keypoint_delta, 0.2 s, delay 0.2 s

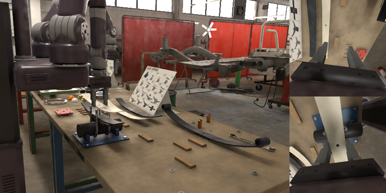R -197 263 1101, 0 100 0, -85 0 -52, 44. L -196 160 1447, 0 100 -1, -86 -1 -52, 58. Base. Camera 425, 0 20 98, 100 -2 0

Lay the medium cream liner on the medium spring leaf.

R501518501492499495509499505 L500500499499500501499500501 B500500500
